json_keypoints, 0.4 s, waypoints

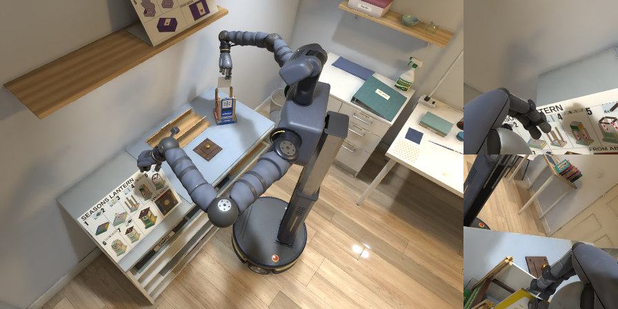R 499 -451 298, 1 13 -99, -45 89 12, 0, tips 15 40 123, 25 50 125, 6 51 125, -10 43 56, -22 42 51. L 560 349 404, 0 0 -100, -100 -5 0, 25, tips 15 -27 125, 24 -66 126, 6 -67 125, -10 -40 66, -22 -39 60. Base. Camera 76 918 1415, 16 -59 -79, -95 -31 4
{"right": {"points": [497.7, -467.6, 417.3, 503.3, -460.3, 297.2, 494.3, -442.6, 299.5], "thumb": [15.4, 39.5, 123.4], "index": [24.6, 49.6, 125.4], "middle": [6.3, 51.2, 125.1], "ring": [-9.9, 43.2, 55.8], "little": [-21.9, 41.9, 50.7]}, "left": {"points": [560.3, 349.0, 524.2, 538.1, 347.8, 404.2, 582.7, 350.1, 404.2], "thumb": [14.7, -27.1, 124.6], "index": [23.6, -66.5, 125.8], "middle": [6.4, -66.9, 125.2], "ring": [-10.1, -40.0, 65.9], "little": [-21.6, -38.7, 59.8]}, "base": [0.0, 0.0, 0.000]}

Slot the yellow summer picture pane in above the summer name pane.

{"right": {"points": [496.0, -468.2, 408.5, 501.7, -461.0, 288.4, 492.7, -443.3, 290.7], "thumb": [22.9, 76.7, 101.3], "index": [16.9, 28.6, 114.3], "middle": [4.2, 32.3, 113.6], "ring": [-10.0, 43.4, 55.8], "little": [-21.2, 41.0, 51.4]}, "left": {"points": [560.1, 349.3, 524.2, 538.0, 348.2, 404.2, 582.5, 350.5, 404.2], "middle": [6.3, -67.2, 125.2], "ring": [-10.1, -40.0, 65.6], "little": [-21.3, -38.6, 59.8]}}
